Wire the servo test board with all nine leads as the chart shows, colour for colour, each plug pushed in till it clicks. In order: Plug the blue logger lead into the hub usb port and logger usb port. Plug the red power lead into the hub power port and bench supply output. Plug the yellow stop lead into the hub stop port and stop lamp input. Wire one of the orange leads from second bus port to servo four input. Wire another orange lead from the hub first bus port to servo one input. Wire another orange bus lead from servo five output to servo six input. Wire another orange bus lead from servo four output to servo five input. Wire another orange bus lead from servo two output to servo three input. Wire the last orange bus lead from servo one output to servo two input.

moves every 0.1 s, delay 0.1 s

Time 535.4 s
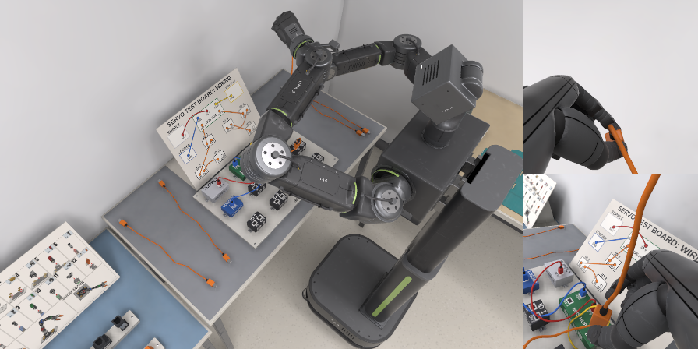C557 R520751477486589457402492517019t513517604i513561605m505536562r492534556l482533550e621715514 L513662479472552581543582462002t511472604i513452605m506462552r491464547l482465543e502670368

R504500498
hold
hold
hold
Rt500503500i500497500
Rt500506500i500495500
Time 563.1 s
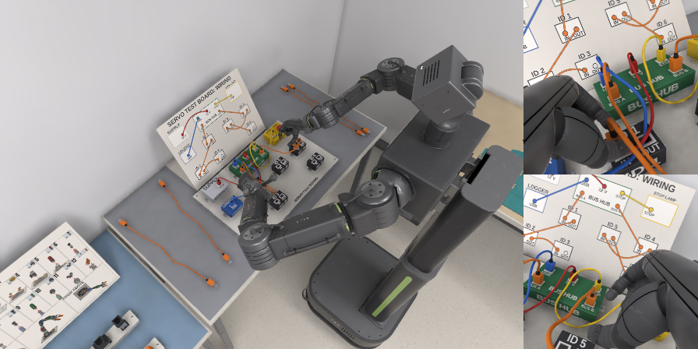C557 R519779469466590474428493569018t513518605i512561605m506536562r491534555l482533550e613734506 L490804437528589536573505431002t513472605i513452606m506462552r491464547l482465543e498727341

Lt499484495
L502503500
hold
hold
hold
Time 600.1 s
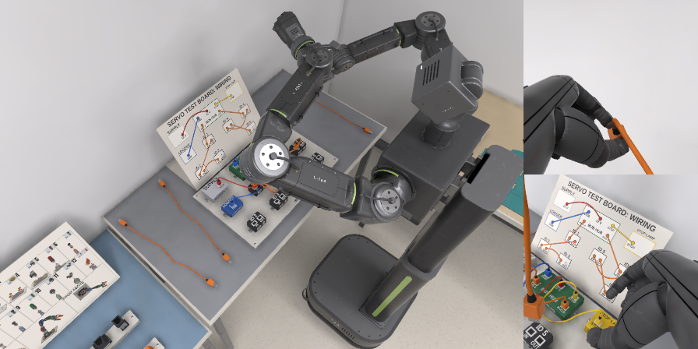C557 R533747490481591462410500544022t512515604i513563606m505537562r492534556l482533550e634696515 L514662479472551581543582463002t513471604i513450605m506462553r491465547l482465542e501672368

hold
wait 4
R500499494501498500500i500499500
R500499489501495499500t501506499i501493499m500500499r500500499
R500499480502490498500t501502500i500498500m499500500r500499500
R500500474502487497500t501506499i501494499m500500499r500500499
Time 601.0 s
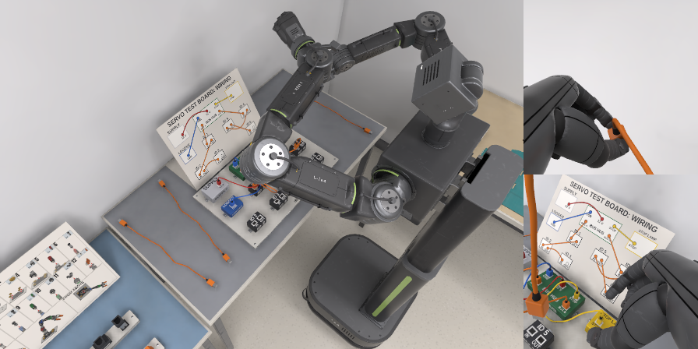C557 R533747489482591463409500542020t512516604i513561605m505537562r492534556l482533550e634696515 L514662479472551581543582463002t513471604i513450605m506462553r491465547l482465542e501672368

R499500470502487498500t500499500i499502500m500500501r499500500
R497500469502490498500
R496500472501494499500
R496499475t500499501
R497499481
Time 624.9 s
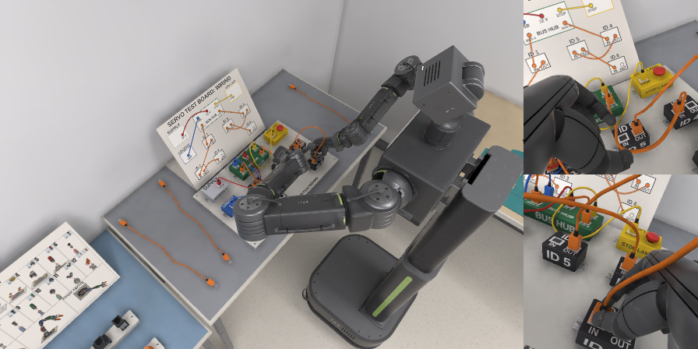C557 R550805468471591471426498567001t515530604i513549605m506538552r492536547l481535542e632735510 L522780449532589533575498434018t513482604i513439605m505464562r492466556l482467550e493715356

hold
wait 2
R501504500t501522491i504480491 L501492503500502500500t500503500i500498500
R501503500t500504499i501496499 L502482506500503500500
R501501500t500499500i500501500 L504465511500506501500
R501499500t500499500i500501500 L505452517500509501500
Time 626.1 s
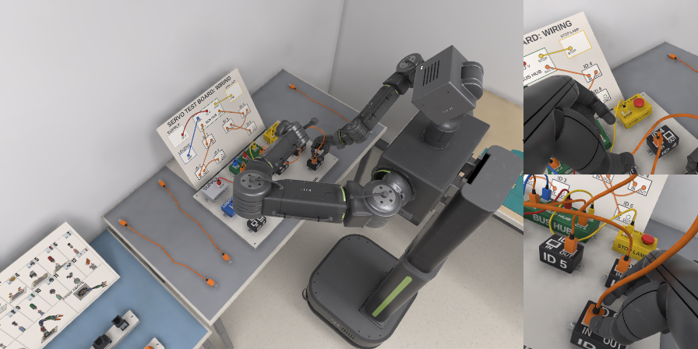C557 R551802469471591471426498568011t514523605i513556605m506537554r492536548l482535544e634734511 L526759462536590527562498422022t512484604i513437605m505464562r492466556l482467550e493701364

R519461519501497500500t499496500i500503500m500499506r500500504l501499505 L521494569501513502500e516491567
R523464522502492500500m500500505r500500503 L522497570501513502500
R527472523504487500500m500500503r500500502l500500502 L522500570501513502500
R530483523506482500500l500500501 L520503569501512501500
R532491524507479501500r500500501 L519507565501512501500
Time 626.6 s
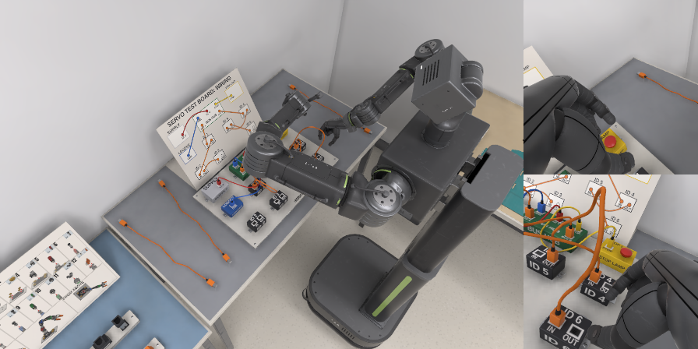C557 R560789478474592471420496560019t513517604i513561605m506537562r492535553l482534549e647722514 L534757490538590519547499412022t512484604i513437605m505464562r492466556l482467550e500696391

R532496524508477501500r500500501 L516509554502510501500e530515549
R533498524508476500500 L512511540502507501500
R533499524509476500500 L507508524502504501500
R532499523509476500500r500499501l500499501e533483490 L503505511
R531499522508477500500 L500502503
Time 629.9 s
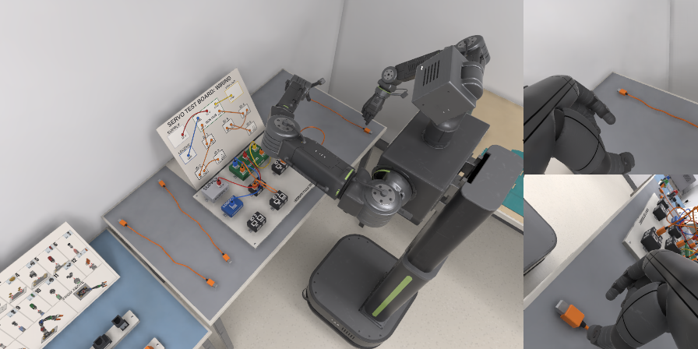C557 R611806517493600505438500422019t513517604i513561605m506537562r492534555l482532550e675713507 L540761509539591515536500407022t512484604i513437605m505464562r492466556l482467550e511702410

R500499498
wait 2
R501504498t499502500i500498500
R501510497t500509499i501493499l501500499
R501519495t500501500i500499500l501500500
R502526494t501507499i501494499
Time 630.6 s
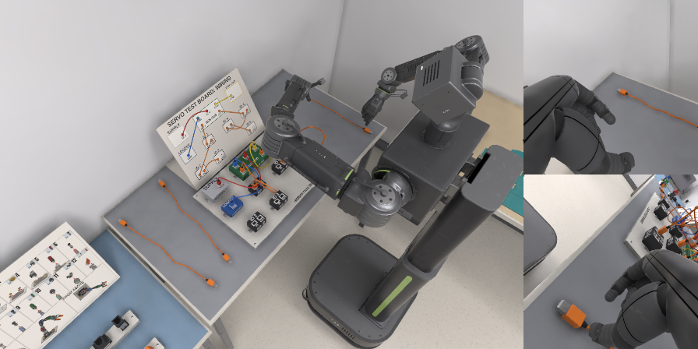C557 R611807516493600506438500422013t513522604i513557604m506537562r492534555l482532550e674713507 L539761509539591515536500407022t512484604i513437605m505464562r492466556l482467550e511702410

R502529495t500497501i500502501
R502527496
R501521497e491514501
R501514497t500498500
R500507498
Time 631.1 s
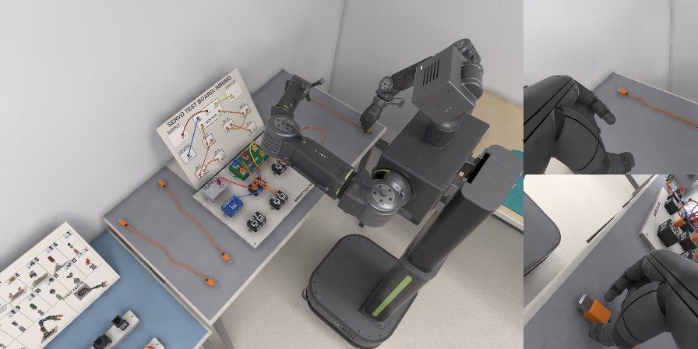C557 R611818515493600505438500422016t513520605i513559605m506537562r492534555l482532550e669718509 L539761509539591515536500407022t512484604i513437605m505464562r492466556l482467550e511702410

hold
hold
hold
Rt500504500i500497500
Rt500506500i500495500
Rt500506500
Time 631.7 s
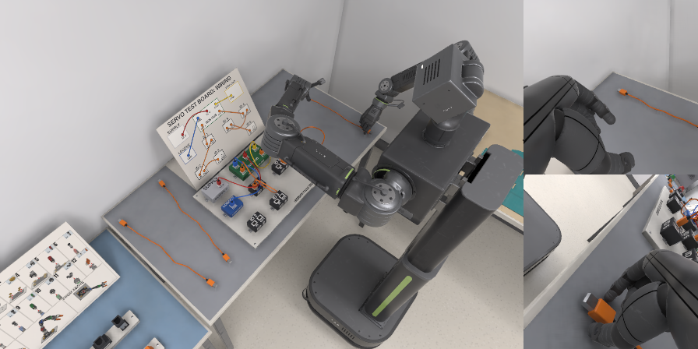C557 R611819515493600505438500422014t513521605i513558605m506537562r492534555l482532550e669719509 L539761509539591515536500407022t512484604i513437605m505464562r492466556l482467550e511702410

Rt500505500i500495500
Rt500505500i500495500
Rt500505500i500495500
Rt500504499i500496499
Rt501511496i502489496m500500498r500500498l500501499
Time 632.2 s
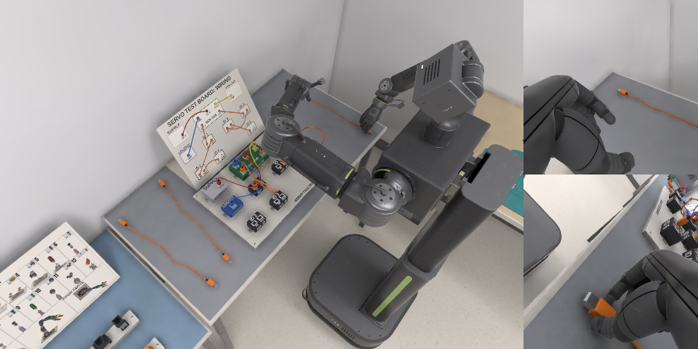C557 R611819515493600505438500422006t513526605i513553606m506537562r492534555l482532550e669719509 L539761509539591515536500407022t512484604i513437605m505464562r492466556l482467550e511702410

Rt501518493i503482493m500500497l500500498
Rt502519492i503481492r500500497
Rt502520492i503481492m500500497l501500498
Rt502519493r500500498l501500498
Rm500500497r500500498
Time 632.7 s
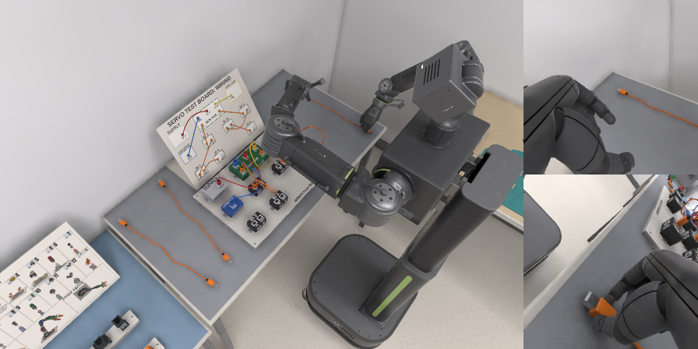C557 R611819515493600505438500422004t513528604i513551605m506537558r492534552l483533548e669719509 L539761509539591515536500407022t512484604i513437605m505464562r492466556l482467550e511702410

Rr500500498l500500498
hold
Rm500500498r500500498l500500498
hold
R500495499
R500488499m500501498r500501499l500501499
R499474499
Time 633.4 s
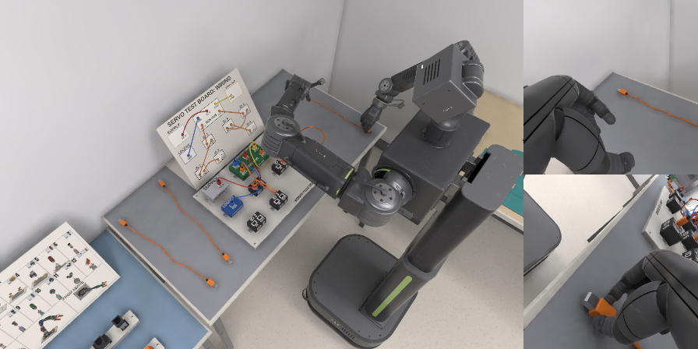C557 R611819515493600505438500422004t513527604i513551605m506537554r492533549l482533544e669719509 L539761509539591515536500407022t512484604i513437605m505464562r492466556l482467550e511702410

R499458500499500501500
R497445500
R494438500498500502500r499501499l500501499
R487437498497500503500
R478438495496500505500
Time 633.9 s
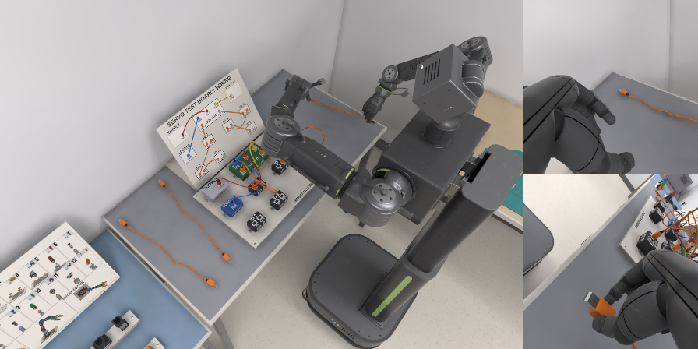C557 R610801515491600505438498422005t513527604i513551605m506538553r492535548l482534543e677713506 L540761509539591515536500407022t512484604i513437605m505464562r492466556l482467550e511702410

R470440493495500506500
R464442491495500507500
R460444490494500507500
R458445489494499508500
R458445488493499508500
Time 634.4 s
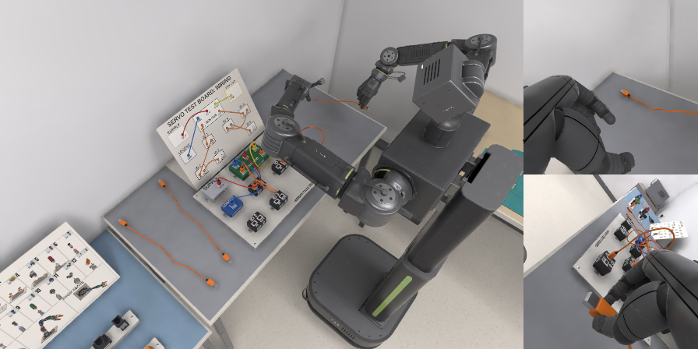C557 R597777513483599498438488422005t513527604i513551605m506538553r491535547l482535543e679709504 L539761509539591515536500407022t512484604i513437605m505464562r492466556l482467550e511702410

R458445488493499509500e483493511
R458445488493500509500e480492512
R458445489494500509500e478491512
R459446489494500508500e477491511
R461446489494500508500
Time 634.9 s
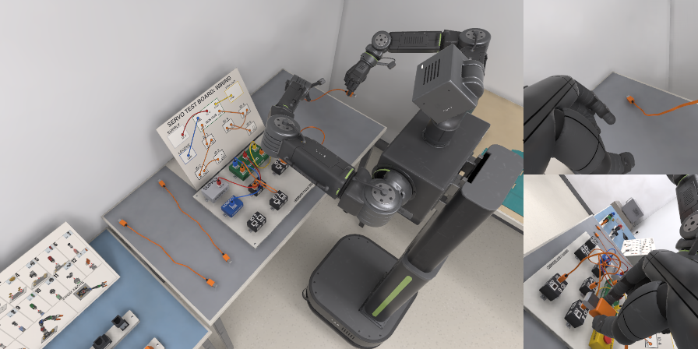C557 R579755509472595490441474424005t513527604i513551605m506538553r491535547l482535543e673707508 L539761509539591515536500407022t512484604i513437605m505464562r492466556l482467550e511702410

R467449490494500508500
R476453492495500507500
R485457494496500506500
R493461495497500505500
R499463496497500505500
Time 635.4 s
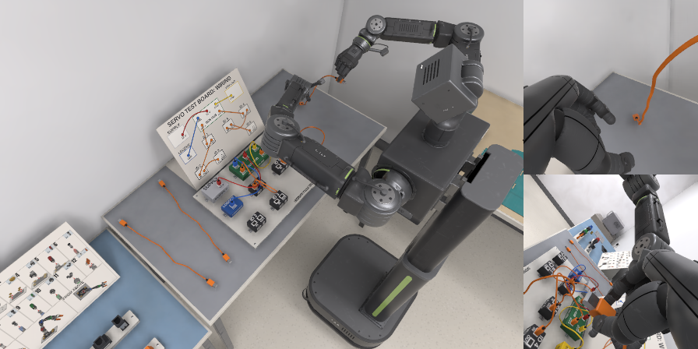C557 R568736506463591483444464426005t513527604i513551605m506538553r491535547l482535543e666704511 L539761509539591515536500407022t512484604i513437605m505464562r492466556l482467550e511702410

R501464497497500505500
R502464497497500505500
R502462497497499504500
R502458497496499505500e498492500
R503451497495499506500e498490500
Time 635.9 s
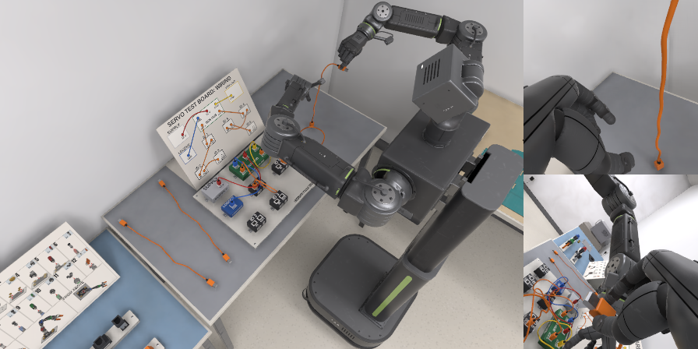C557 R568721505458588479446457427005t513527604i513551605m506538553r491535547l482535543e667702511 L539761509539591515536500407022t512484604i513437605m505464562r492466556l482467550e511702410

R503444497495500507500e497488500
R504437496495500507500e497488500
R504433496494500507500e493486501
R503431496494500508500
R503432496494500508500
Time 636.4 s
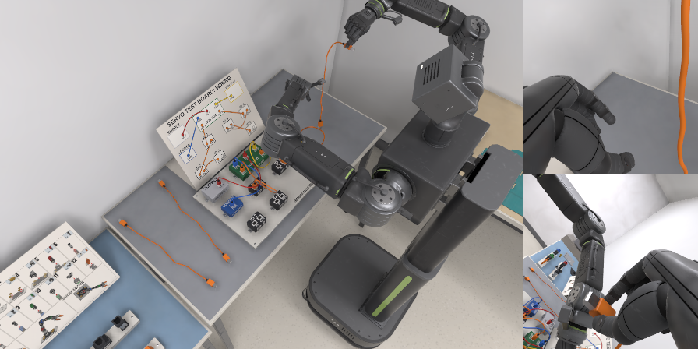C557 R569697504450582473451447430005t513527604i513551605m506538553r491535547l482535543e666697511 L539761509539591515536500407022t512484604i513437605m505464562r492466556l482467550e511702410

R503434496494499508500
R503442496495499507500
R503455496496500506500
R502470497497500504500
R501484497
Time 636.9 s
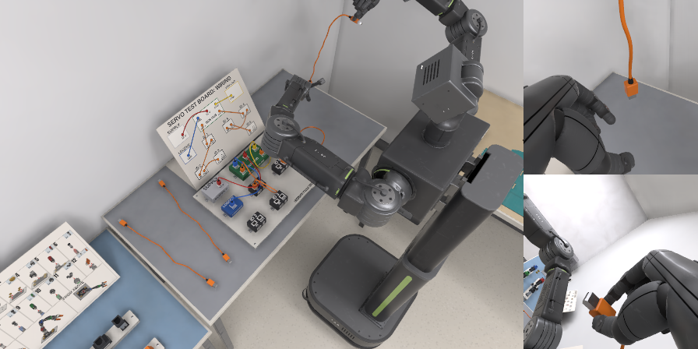C557 R570674503443575467457438434005t513527604i513551605m506538553r491535547l482535543e662692511 L539761509539591515536500407022t512484604i513437605m505464562r492466556l482467550e511702410

hold
R500497498
hold
hold
hold
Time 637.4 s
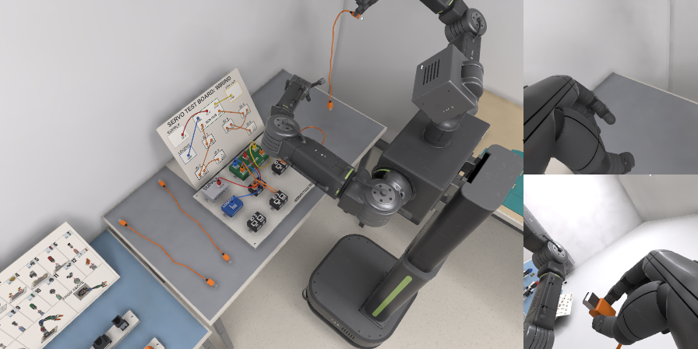C557 R570671503442574466458437435005t513527604i513551605m506538553r491535547l482535543e662691511 L539761509539591515536500407022t512484604i513437605m505464562r492466556l482467550e511702410

hold
hold
hold
hold
hold
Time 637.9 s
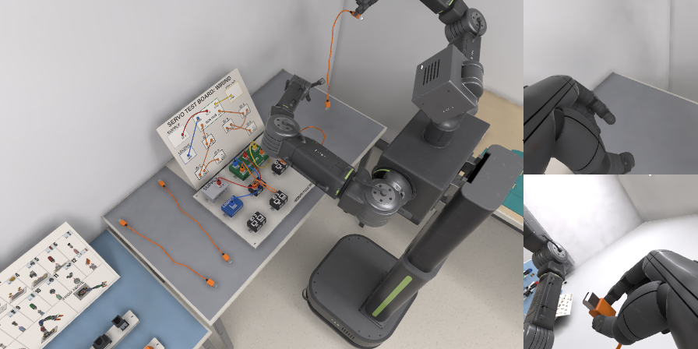C557 R570671503442574466458437435005t513527604i513551605m506538553r491535547l482535543e662691511 L539761509539591515536500407022t512484604i513437605m505464562r492466556l482467550e511702410

hold
hold
hold
hold
hold
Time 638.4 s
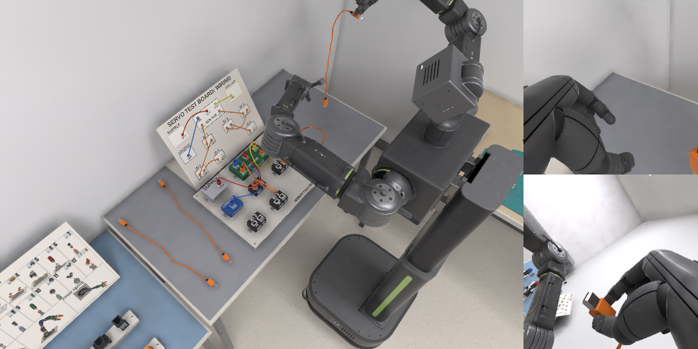C557 R570671503442574466458437435005t513527604i513551605m506538553r491535547l482535543e662691511 L539761509539591515536500407022t512484604i513437605m505464562r492466556l482467550e511702410

hold
hold
hold
hold
hold
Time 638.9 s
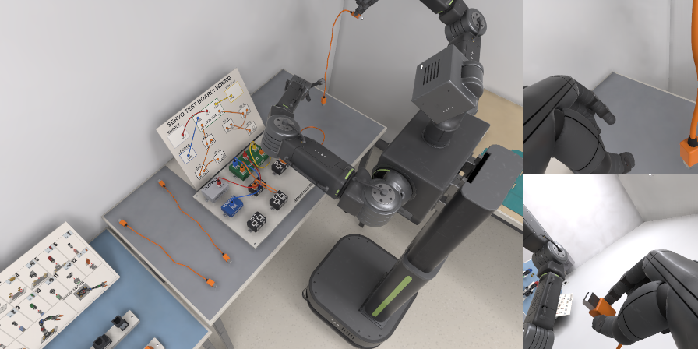C557 R570671503442574466458437435005t513527604i513551605m506538553r491535547l482535543e662691511 L539761509539591515536500407022t512484604i513437605m505464562r492466556l482467550e511702410

hold
hold
hold
hold
hold
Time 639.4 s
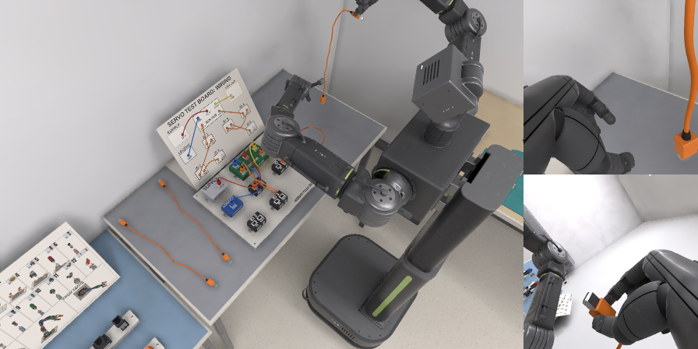C557 R570671503442574466458437435005t513527604i513551605m506538553r491535547l482535543e662691511 L539761509539591515536500407022t512484604i513437605m505464562r492466556l482467550e511702410

hold
hold
hold
hold
hold
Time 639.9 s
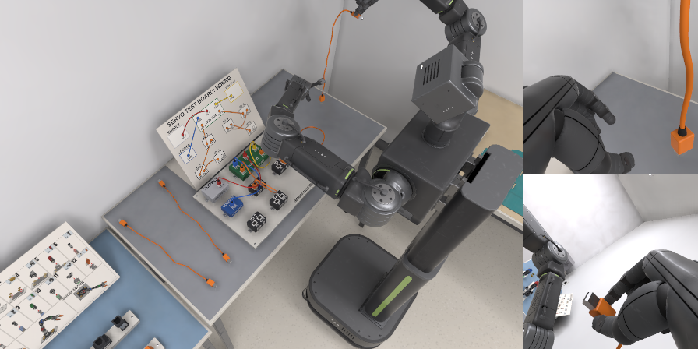C557 R570671503442574466458437435005t513527604i513551605m506538553r491535547l482535543e662691511 L539761509539591515536500407022t512484604i513437605m505464562r492466556l482467550e511702410

hold
hold
hold
hold
hold
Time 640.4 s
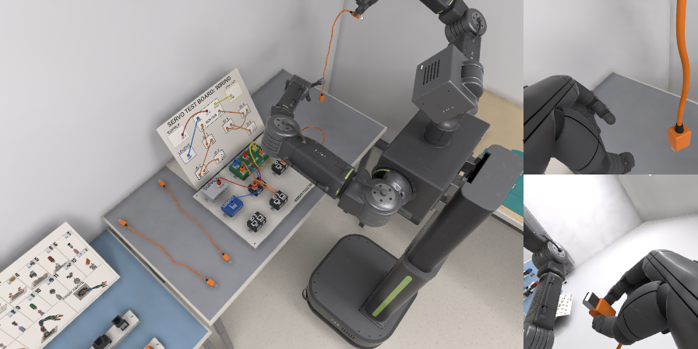C557 R570671503442574466458437435005t513527604i513551605m506538553r491535547l482535543e662691511 L539761509539591515536500407022t512484604i513437605m505464562r492466556l482467550e511702410

hold
hold
hold
hold
hold
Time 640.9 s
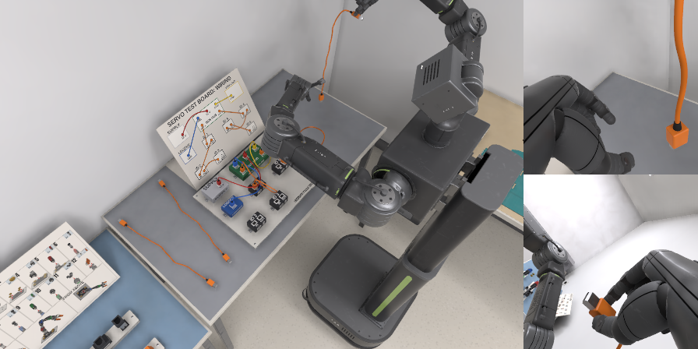C557 R570671503442574466458437435005t513527604i513551605m506538553r491535547l482535543e662691511 L539761509539591515536500407022t512484604i513437605m505464562r492466556l482467550e511702410

hold
hold
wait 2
L505500497499499500500t500497500i500503500
L510501495498499500500t501486498i501513498m500500498r500500498l500500499
L518502494496498499500t500495500i500504500m500499500r500500499l501500500
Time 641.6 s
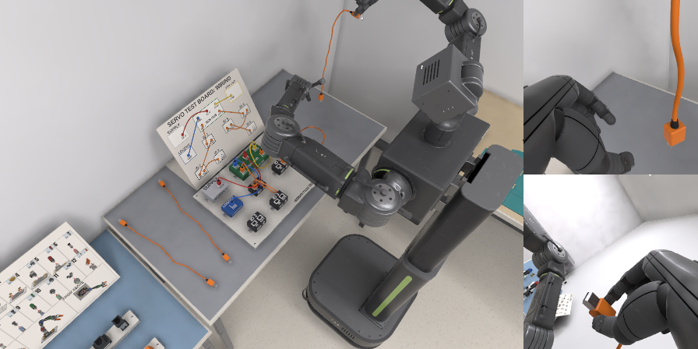C557 R570671503442574466458437435005t513527604i513551605m506538553r491535547l482535543e662691511 L540761509539591515536500407019t513483604i513439605m505464562r492466556l482467550e511702410

L523502494495498499500t500503501i499497501m500500501r500500501
L525502496495498499500i499494501r500500501
L524501499
L522500502498499500500
L519500503e511498511
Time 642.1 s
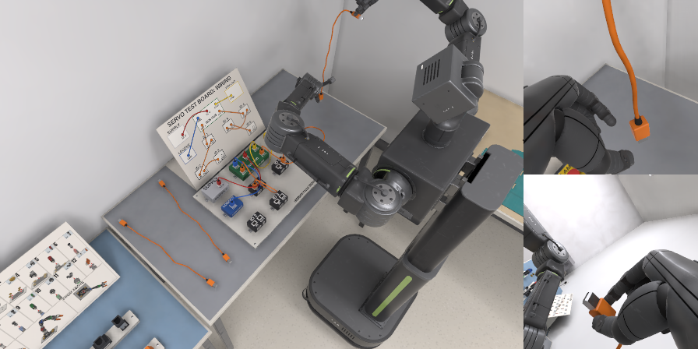C557 R570671503442574466458437435005t513527604i513551605m506538553r491535547l482535543e662691511 L549762508540591511538494408019t513483605i513439605m505464563r492466556l483467550e514700413

L515499503e510498510
L511499502
hold
hold
hold
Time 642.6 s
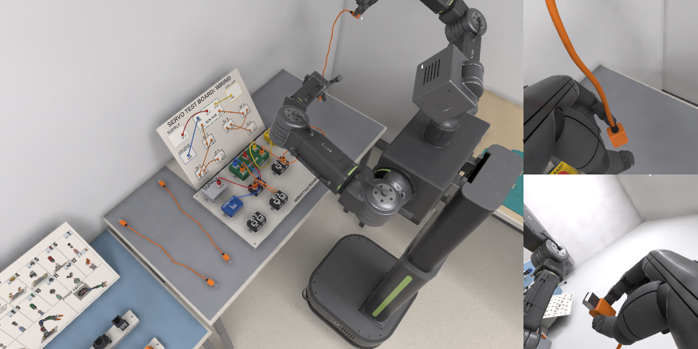C557 R570671503442574466458437435005t513527604i513551605m506538553r491535547l482535543e662691511 L554762510540591510539493408019t513483605i513439605m505464563r492466556l483467550e517699416

hold
L500500501
L499500503500500499500e502509503
Le501511502
L500500501
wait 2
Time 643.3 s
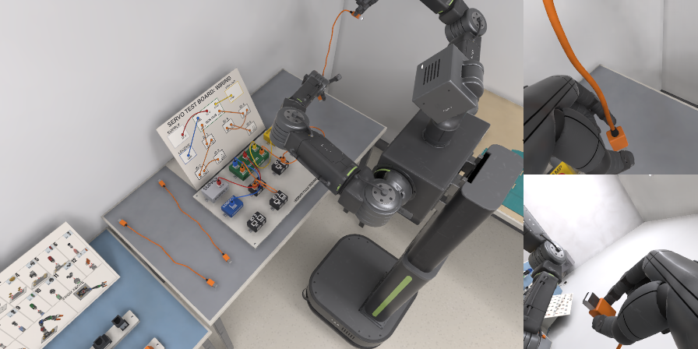C557 R570671503442574466458437435005t513527604i513551605m506538553r491535547l482535543e662691511 L554762511541591510538493408019t513483605i513439605m505464563r492466556l483467550e518702416

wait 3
Lt500496500i500503500
Lt500493500i500505500
Lt500493500i500505500
Lt500494500i500506500
Lt500495500i500506500
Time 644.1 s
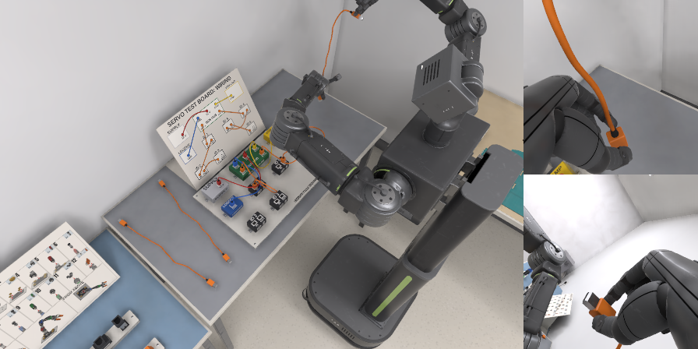C557 R570671503442574466458437435005t513527604i513551605m506538553r491535547l482535543e662691511 L554762511541591510538493408012t513477605i513443606m505464563r492466556l483467550e518702417

Lt500495500i500506500
Lt500495500i501506500
Lt500494500i501506500
Lt500495498i501505498m500500499
Lt501491496i501510496m500500498r500500498l500500498
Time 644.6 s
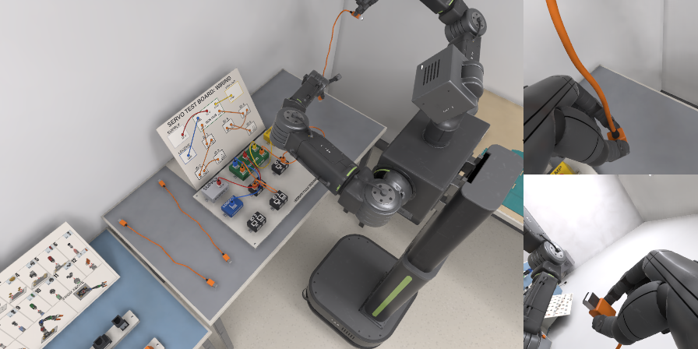C557 R570671503442574466458437435005t513527604i513551605m506538553r491535547l482535543e662691511 L554762511541591510538493408003t513472605i513449606m505464563r492466556l483467550e518702417

Lt501486494i502514494m500500497
Lm500500497r500500497l500500498
Lm500500497l501500498
Lm500500497r500500498
Lt502486496r500500498l500500498
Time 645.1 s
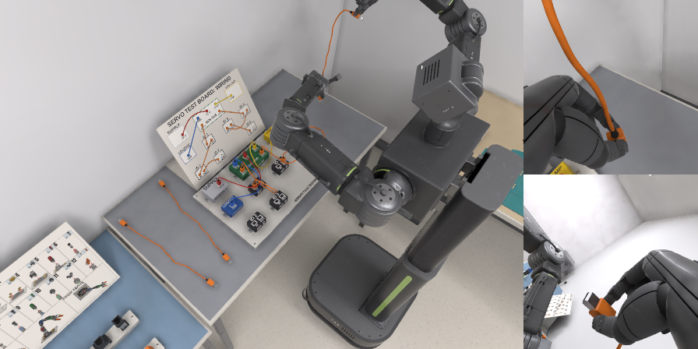C557 R570671503442574466458437435005t513527604i513551605m506538553r491535547l482535543e662691511 L554762511541591510538493408001t512471604i513451605m505463559r492466552l483467547e518702416

Lm500500497r500500498l500500498
hold
Lt502486495m500500498r500500498l500500498
Lm500500498r500500498
hold
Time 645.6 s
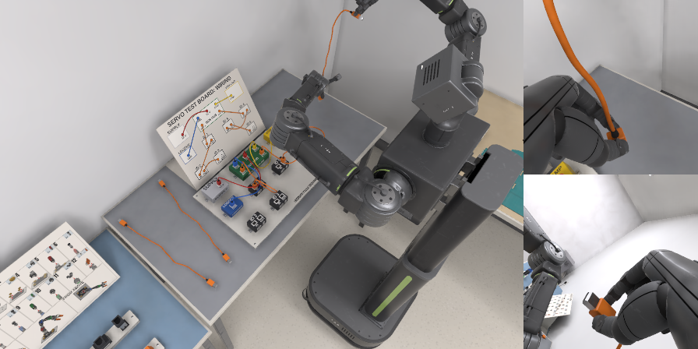C557 R570671503442574466458437435005t513527604i513551605m506538553r491535547l482535543e662691511 L554762511541591510538493408002t513471605i513451605m505463555r492466550l482467545e518702416

hold
Lm500499499r500499499l500499499
Rt503519493i503481492r500501499
R501503497501500500500 L498496496501500501500
R502509496502501499500e504500499 L494490493502499501500
R503519495504501498500e508502498 L487480488504498503500m500500499r499499499l500499500
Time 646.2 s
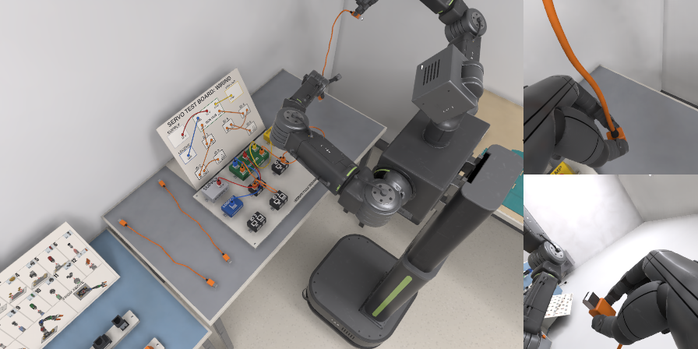C557 R570671503442574466458437435005t513527604i513551605m506538553r491536547l482535543e662691511 L554762511541591510538493408002t513471604i513450605m505462553r492466548l482466543e517702416

R505531493506502496500 L479469481506497504500
R507541491507502495500 L472460476508496505500
R508548490509502494500 L467453472509496506500e476469463
R508552490509502494500 L465449470509496507500
R509554490510502493500 L464448469510495507500
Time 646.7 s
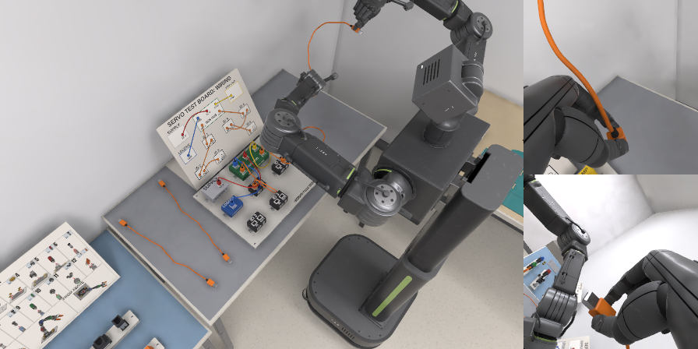C557 R572684502445579474453444431005t514527604i513551605m506538553r491536547l482535543e668695510 L545750505535592520543503410002t513471604i513450605m505462552r491465547l482465543e510694407

R507553489510502493500 L464448469510495507500
R505552488510502493500 L464448470510495507500
R498549484510502493500 L466446471510495508500e488477457
R489545480510503494500 L470445473511495508500e491478458
R479540475510503494500 L475442476513494509500e495479463
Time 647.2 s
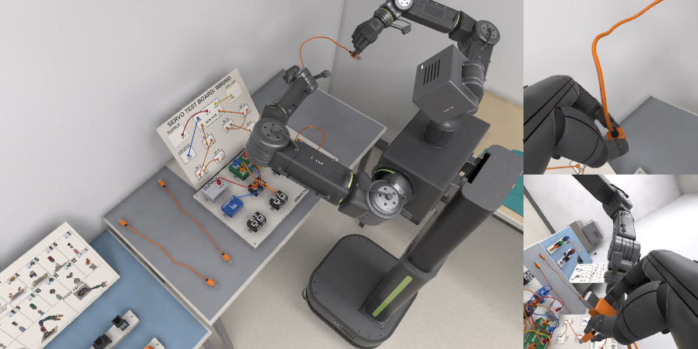C557 R574706498452587486446458427005t514527604i513551605m506538553r491536547l482535543e674700507 L530730494524591535547520414002t513471604i513450605m505462552r491465547l482465543e502683389

R472536472510502494500 L481439479515493511500
R468534469510502493500e471489512 L486437481517492512500
R466533468510502494500e464489513 L489436483517491513500
R465532468510503494500e458485512 L490436484518491513500
R465533468510503494500 L491435485518491513500
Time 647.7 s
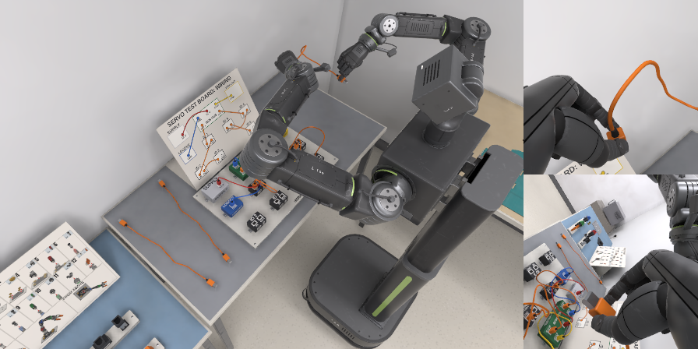C557 R564722488460592500441474424005t514527604i513551605m506538553r491536547l482535543e666698511 L521705487506584554551544426002t513471604i513450605m505462552r491465547l482465543e500676375

R465533468510503494500 L491436485518491513500
R465533467510502494500 L491436485518491513500e504487486
R465532468510502495500 L491437485518491513500e504487487
R466531469510502495500 L491440485518492512500e505488489
R471527473508502496500 L493447487516493511500
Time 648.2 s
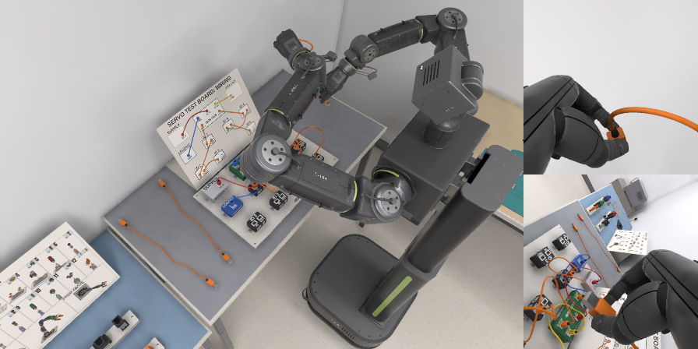C557 R550736477469594514436490424005t514527604i513551605m506538553r491536547l482535543e646692515 L516679482484567573548569447002t513471604i513450605m505462552r491465547l482465543e502670369

R477521478506502496500 L495458490512494508500
R485513485504502498500t501519493 L497472493508496506500
R492507492
hold
hold
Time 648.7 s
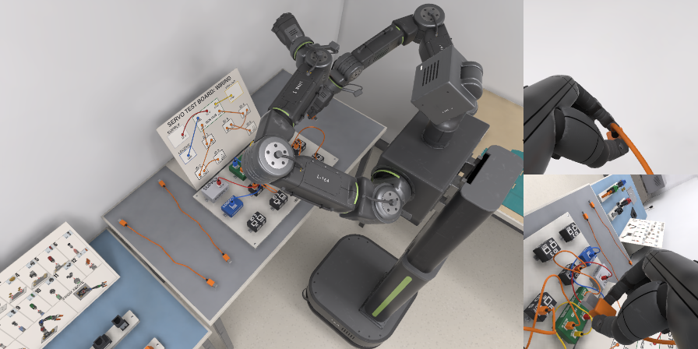C557 R541744469474594522434500425005t513527604i513551605m506538553r491536547l482535543e629689514 L513663478472552581543582462002t513471604i513451605m505462552r491465547l482465543e503668366

hold
hold
hold
hold
hold
